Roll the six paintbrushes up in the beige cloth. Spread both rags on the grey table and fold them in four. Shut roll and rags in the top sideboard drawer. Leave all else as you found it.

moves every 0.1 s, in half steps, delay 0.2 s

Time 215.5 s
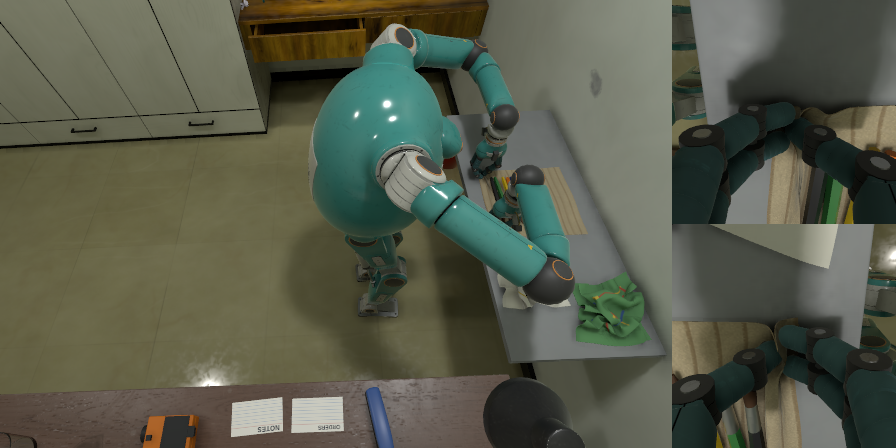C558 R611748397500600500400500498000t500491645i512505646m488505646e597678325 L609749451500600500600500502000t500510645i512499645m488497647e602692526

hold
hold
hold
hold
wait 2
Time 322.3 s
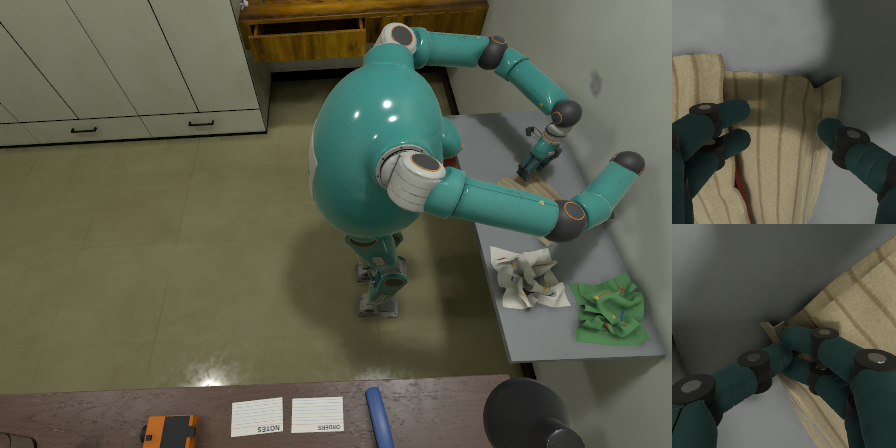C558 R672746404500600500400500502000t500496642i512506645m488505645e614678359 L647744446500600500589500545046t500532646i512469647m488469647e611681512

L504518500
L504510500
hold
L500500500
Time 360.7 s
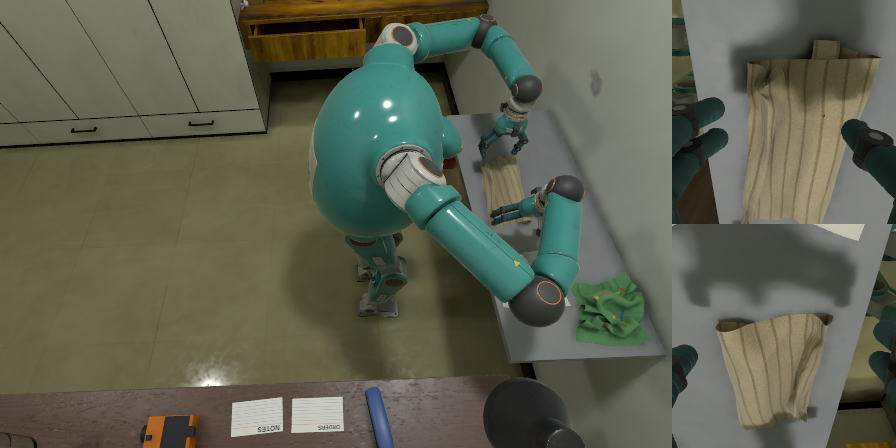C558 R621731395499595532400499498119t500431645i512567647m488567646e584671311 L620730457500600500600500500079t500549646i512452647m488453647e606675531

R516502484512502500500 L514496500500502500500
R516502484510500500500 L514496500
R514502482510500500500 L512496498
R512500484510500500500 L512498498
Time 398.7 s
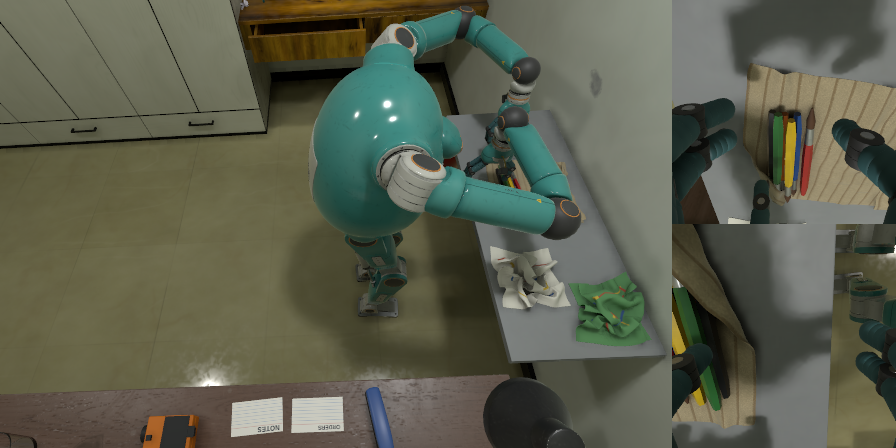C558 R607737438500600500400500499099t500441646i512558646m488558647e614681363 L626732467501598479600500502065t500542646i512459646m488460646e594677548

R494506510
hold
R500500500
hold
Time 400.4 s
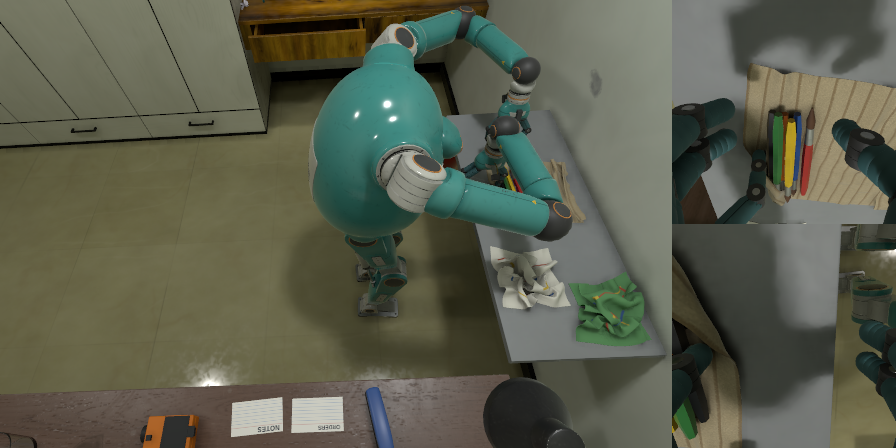C558 R606746439500600500400500499099t500441646i512558646m488558647e612687365 L626732467501598479600500502065t500542646i512459646m488460646e594677548

R500500478
R498500478
R496500478
R498500478
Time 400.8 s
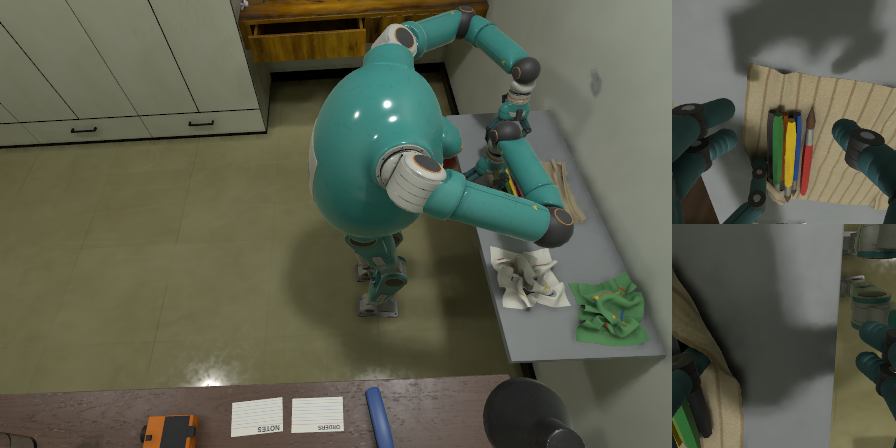C558 R606747434500600500400500498099t500441646i512558646m488558647e612687360 L626732467501598479600500502065t500542646i512459646m488460646e594677548

R496500480
R496500478
R496500478
R496498478
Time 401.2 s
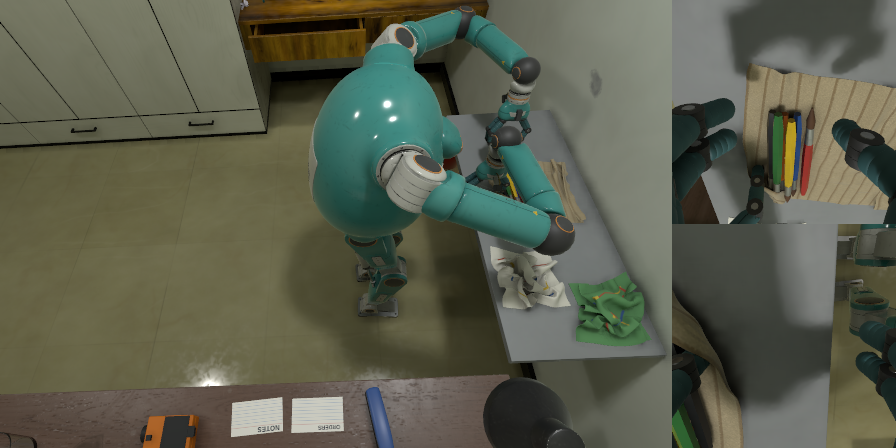C558 R605747430500600500400500498099t500441646i512558646m488558647e611686355 L626732467501598479600500502065t500542646i512459646m488460646e594677548

R496498480
R496500480
R496502480
R496500480
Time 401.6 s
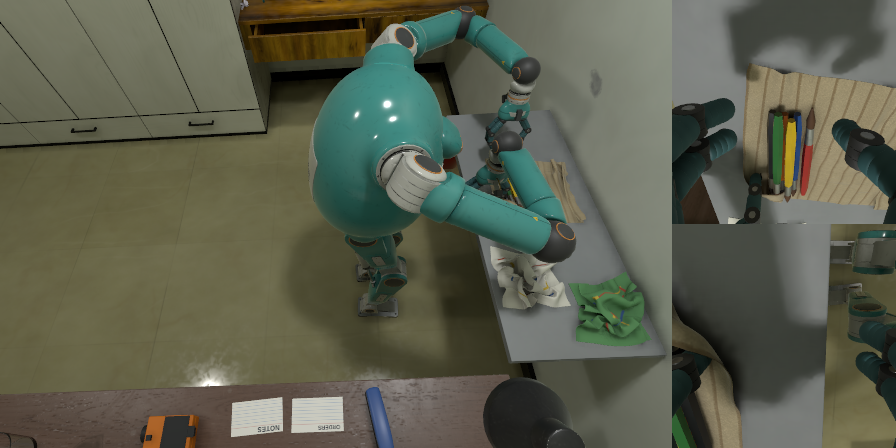C558 R604747425500600500400500498099t500441646i512558646m488558647e609686351 L626732467501598479600500502065t500542646i512459646m488460646e594677548

R498500482
R498500482
R498500482e496490484
R496500484
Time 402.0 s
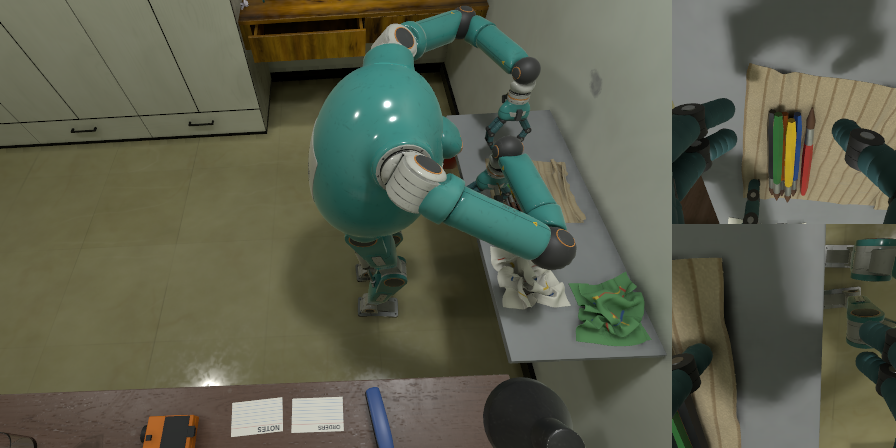C558 R604747421500600500400500498099t500441646i512558646m488558647e608685346 L626732467501598479600500502065t500542646i512459646m488460646e594677548

R498500484
R498500484
hold
hold
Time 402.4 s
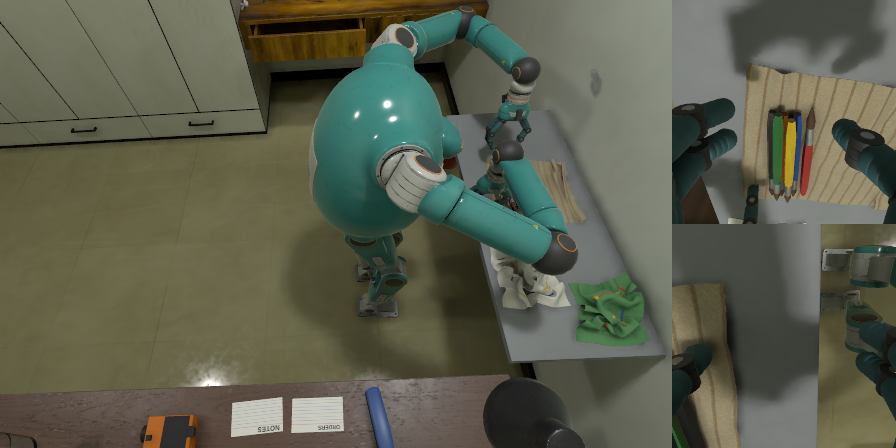C558 R603747417500600500400500498099t500441646i512558646m488558647e607684343 L626732467501598479600500502065t500542646i512459646m488460646e594677548

hold
R504498498500502500500t500508500i500491500m500492500 L496504498504502500500t500491500i500508500m500508500
R506496496t500512500i500488500m500488500 L494506498506502500500t500488500i500512500m500512500
R508496496500504500500i500488500m500488500 L492508496506502500500t500488500i500512500m500512500
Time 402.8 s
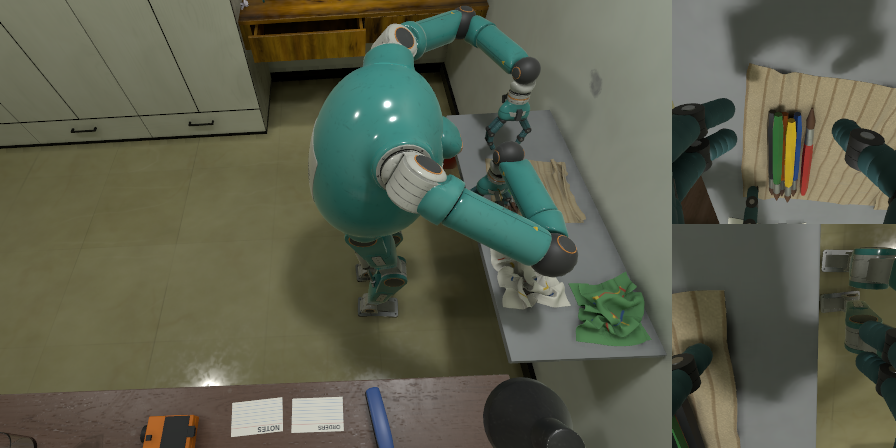C558 R603747416500600500400500498099t500442646i512558646m488558647e606684342 L626732467501598479600500502065t500542646i512460646m488460646e594677548

R510496496t500506499i500488500m500488500 L492510498506504500500t500497500i500502500m500502500
R510496496500504500500t500504499i500488500m500488500 L490510498506504500500t500492498i500506499m500506499
R510496496500504500500t500504500i500488500m500488500 L490508498508504500500t500498500i500501500m500501500
R510496496498504500500t500506500i500488500m500488500 L490508496508504500500t500493498i500506499m500506499
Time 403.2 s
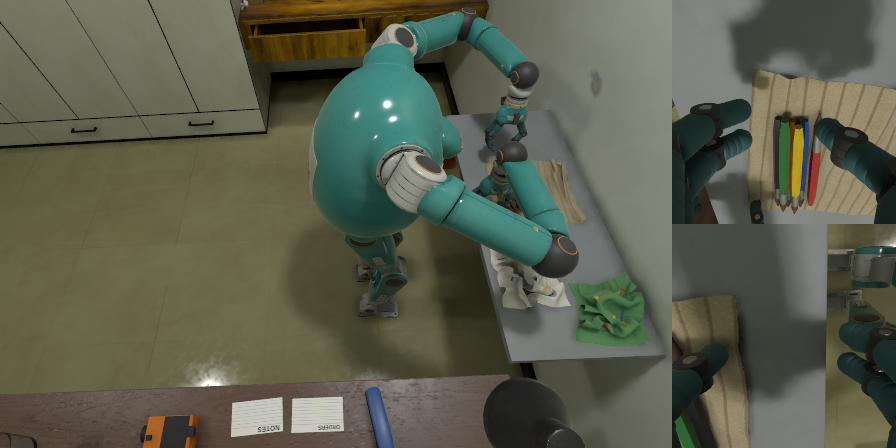C558 R605746415500600500400500500072t500453646i512543646m488543647e606683341 L624734467500599484600500499044t500531646i512470647m488470647e595678546

R510496496t500508500i500490500m500489500 L490510496508502500500t500501501i500501501m500501501
R512496496500504500500t500511500i500495500m500495500 L490512498508502500500
R512496494t500512500i500496500m500496500 L490510498508504500500
R512494494500504500500t500501500 L488510498508504500500
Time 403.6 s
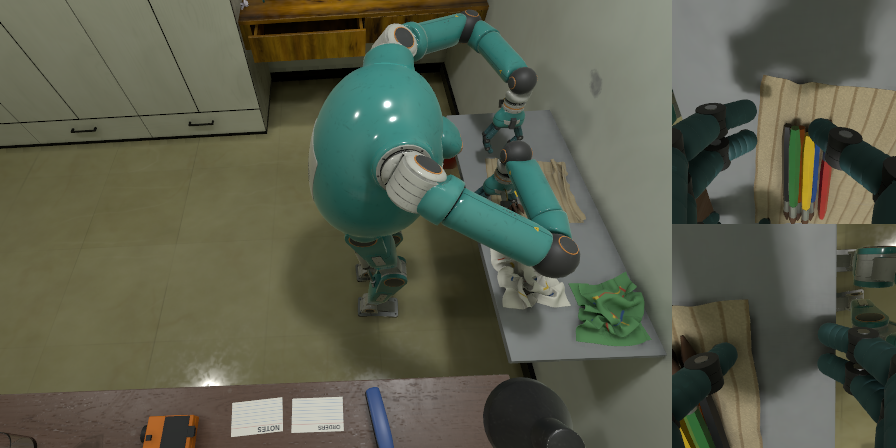C558 R607745415500600499400500503052t500461645i512530647m488530647e606682340 L622736466500600490600500497036t500526645i512473646m488474646e597678543

R512494496500504498500t500505499i500493499m500493499 L488512498508504500500
R510496496500504498500t500501500i500499500m500499500 L490512496508504500500
R510496496500504500500t500508499i500496499m500496499 L490512496508504500500
R510498494t500502500i500502500m500502500 L492512498506502500500
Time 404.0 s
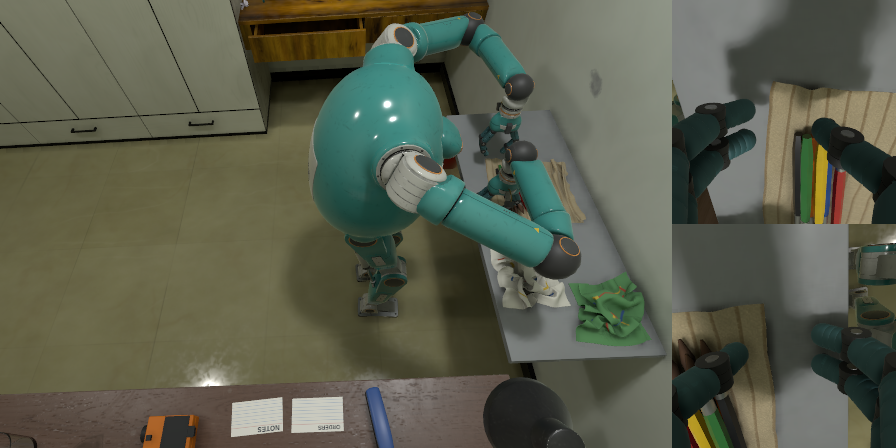C558 R610744413500600500400500506040t500468645i512525646m488525646e606681339 L620738466500600496600500494038t500528646i512473647m488473647e599679541

R512500494500502500500t500502500 L494514498
R510502494i500503501 L498516500502500500500
R508502494 L500516500
R508502494 L500514500
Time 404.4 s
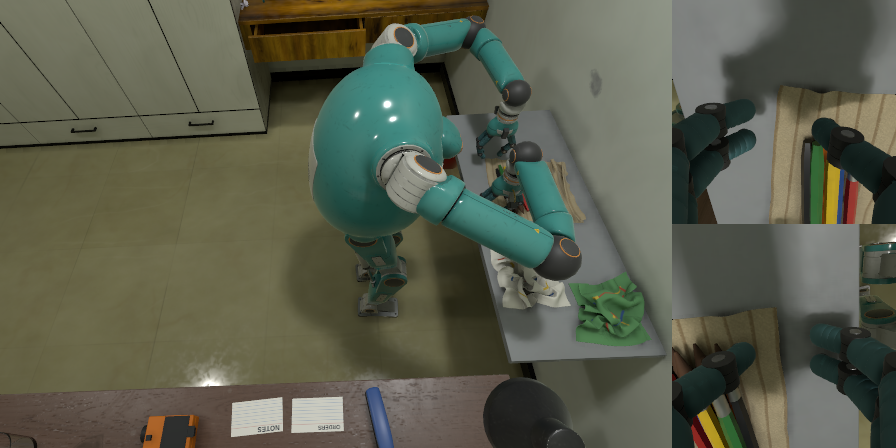C558 R612743412500600500400500508037t500472645i512526646m488526646e605680338 L618741466500600500600500492038t500528646i512473647m488473647e600680539

R508504494 L500514500
R506506494 L500514500
R506506496 L500514500
R504508498 L500514500
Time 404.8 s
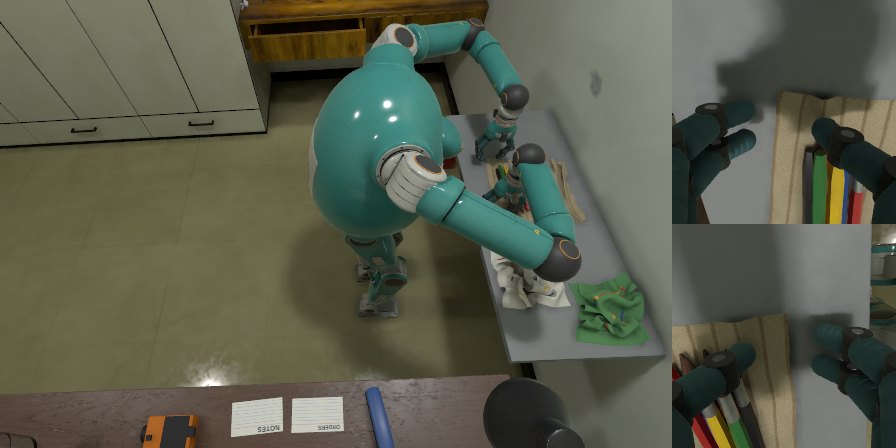C558 R614744411500600500400500508037t500472645i512527647m488526646e605680337 L618745466500600500600500492038t500528646i512473647m488473647e600682538

R502510500 L500512500
R500512500 L500512500
R500510500 L500510500
L500506500
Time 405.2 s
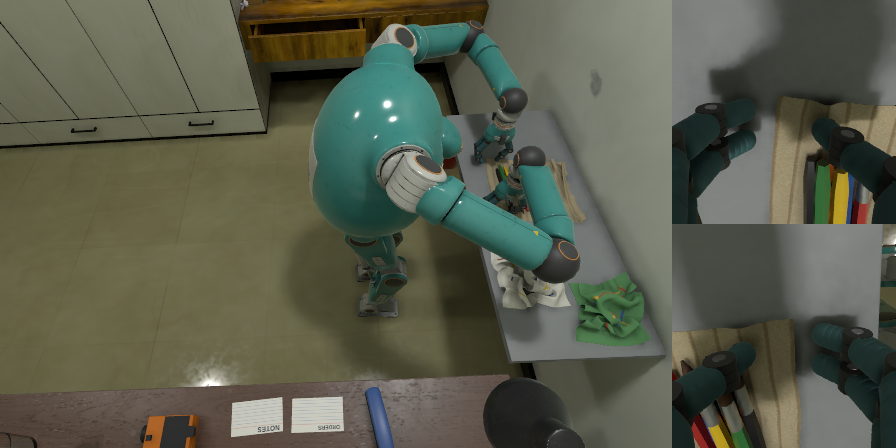C558 R615746410500600500400500508037t500472645i512527647m488526646e604681337 L618747466500600500600500492038t500528646i512473647m488473647e599684538

R500502500
hold
hold
hold
hold
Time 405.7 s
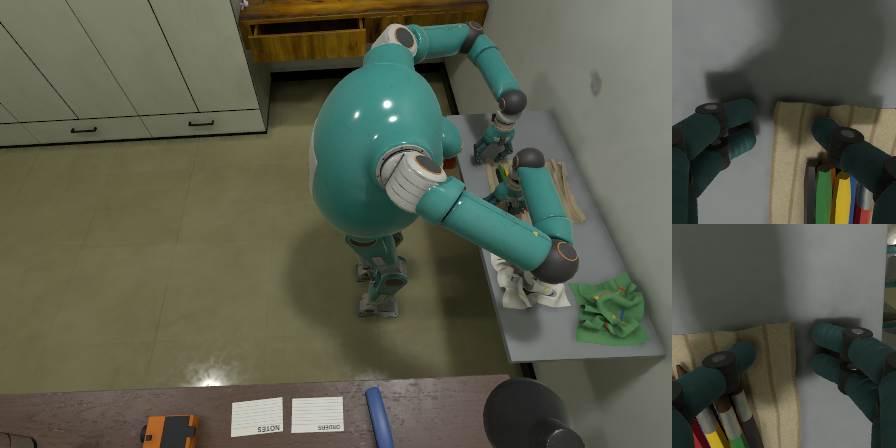C558 R615747410500600500400500508037t500472645i512527647m488526646e604682337 L618749466500600500600500492038t500528646i512473647m488473647e599684538

hold
R500502500 L500502500
R500504500 L500506500
R500506500 L500508500
R500506500 L500506500
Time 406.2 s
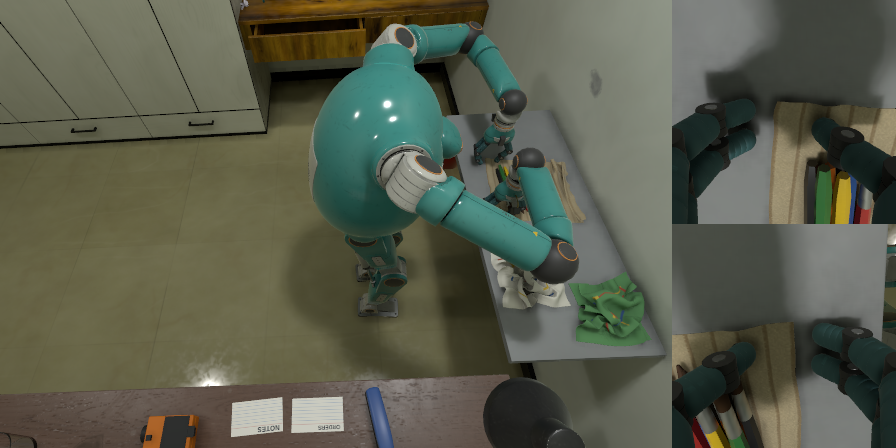C558 R615747410500600500400500508037t500472645i512527647m488526646e604682337 L618749466500600500600500492038t500528646i512473647m488473647e599684538

R500506500 L500508500
R500508500
Rt500500501 L500506500
R500506500 Li500500499
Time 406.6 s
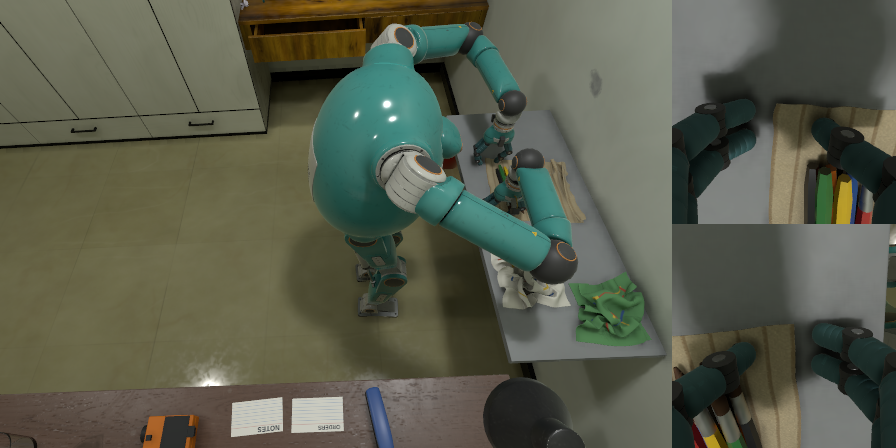C558 R615748410500600500400501508037t500472645i512527647m488526646e604682337 L618749466500600500600500492038t500528646i512473647m488473647e599685538

Lt500501500m500500499
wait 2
Li500500501
Rt500503500i500497500m500498500 Lt500498501i500502501m500502501
Rt500505500i500495500m500496500 Lt500496501i500504501m500504501
R500506500
Rt500505500i500495500m500496500 Lt500494500i500505500m500505500
R498504500t500505500i500495500m500496500 Lt500494500i500506500m500506500
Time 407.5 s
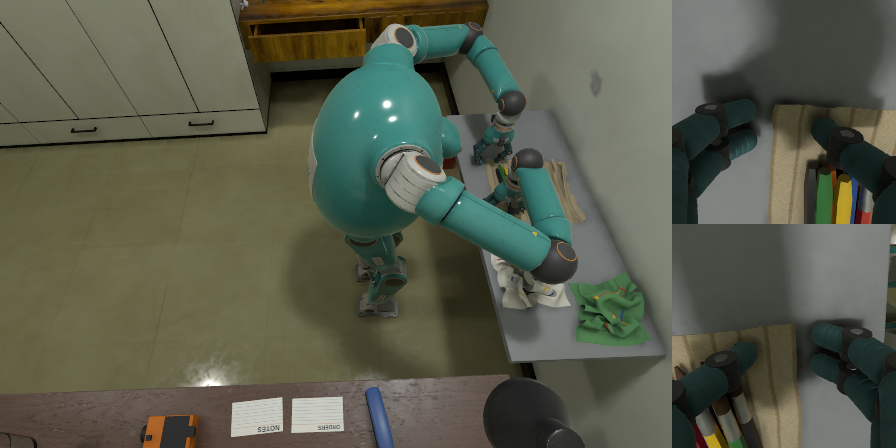C558 R615748411501600500400501508034t500474645i512526647m488525646e604682337 L618749466500600500600500492036t500527646i512474647m488475647e599685538

Ri500495500m500496500 Lt500494500m500506500
Rt500504500i500495500m500496500 L498504500t500494500i500505500m500506500
Rt500504500i500495500m500496500 Lt500494500i500505500m500506500
Rt500504500i500495500m500496500 Lt500495500i500505500m500506500
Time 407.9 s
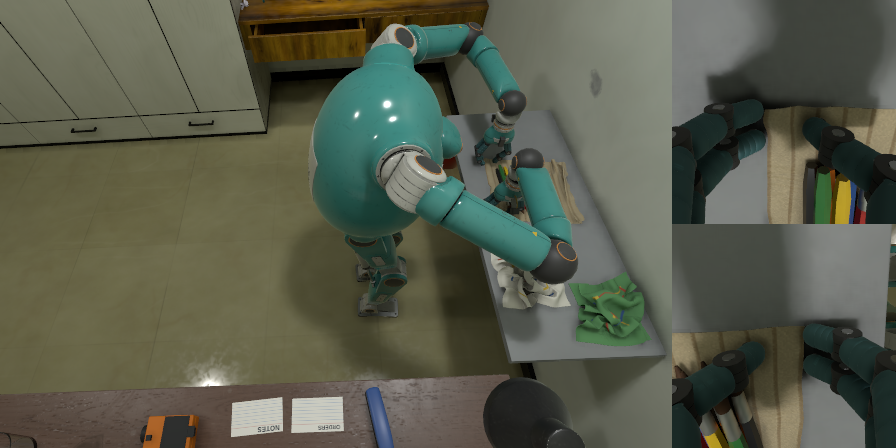C558 R615748411501600500400501508024t500479645i512520647m488520646e604682337 L618749466500600500600500492024t500521646i512479647m488481647e599685538

Rt500504500i500495500m500496500 L498506500t500495500i500505500m500506500
R498506498t500504500i500495500m500496500 Lt500495500i500505500m500506500
Rt500504500i500495500m500496500 L498506502t500495500i500505500m500506500
Rt500504500i500495500m500496500 Lt500495500i500505500m500506500
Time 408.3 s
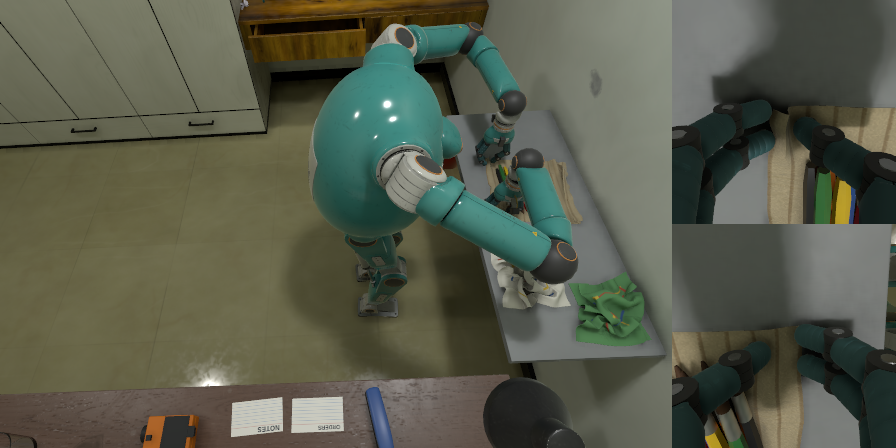C558 R615748411501600500400501508015t500483645i512515647m488516646e604682337 L618749465500600500600500492012t500514646i512484647m488487647e599685538

Rt500504500i500495500m500496500 Lt500495500i500505500m500506500
Ri500495500m500495500 Lt500495500i500506500m500506499
Rt500504501i500495500m500495500 Lt500495500i500506500m500507499
Ri500495500m500495500 Lt500500499i500506500
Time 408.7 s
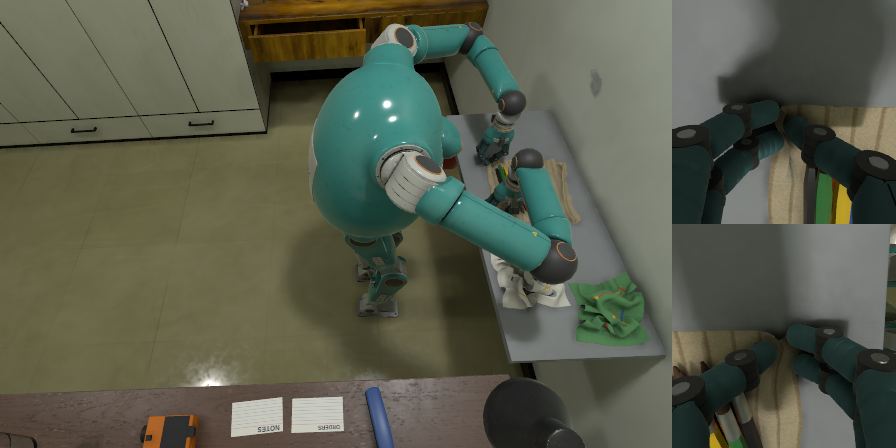C558 R615748411501600500400501508007t500487645i512509647m488513647e604682337 L618749466500600500600500492000t500509645i512490647m488493647e599685538

Rt500504501i500495500m500495500 Lt500500499i500506499m500503498
Rt500505500i500495500m500495500 Lt500496499i500503499m500505498
Rt500505500m500494500 Lt500488496i500506497m500509496
Rt500499500m500494500 Lt500483492i500510494m500514493
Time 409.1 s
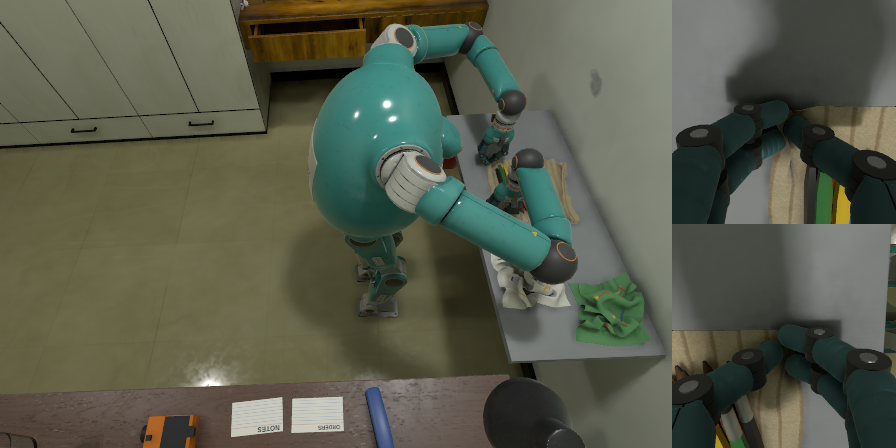C558 R615748411501600500400501508000t500491645i512504647m488507647e604682337 L618749466500600500600500492000t500509646i512495647m488495648e599685538

R500506498t500505497i500494497m500494497 L500506500t500481490i500513493m500517492
Rt500512494i500489495m500490495
Rt500519491i500485492m500487493
Rt500516492
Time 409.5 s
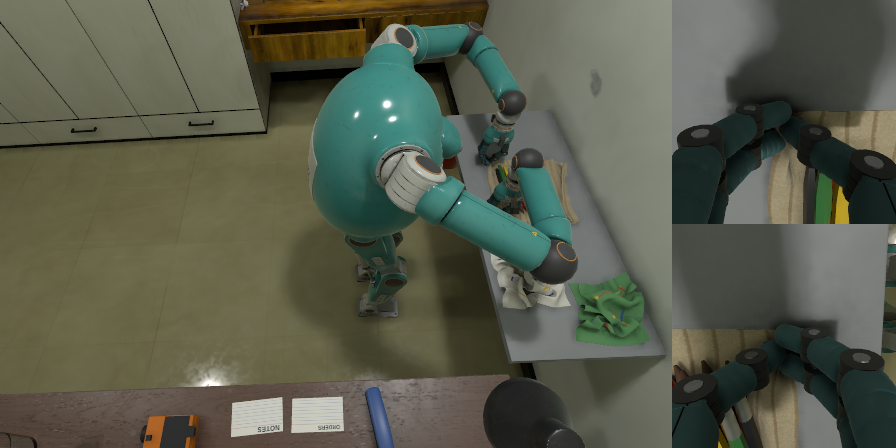C558 R615748411501600500400501508000t500493645i512502647m488503647e604682337 L618749466500600500600500492000t500507645i512497646m488495647e599685538

R498504500
hold
R498506500 L500506500
hold
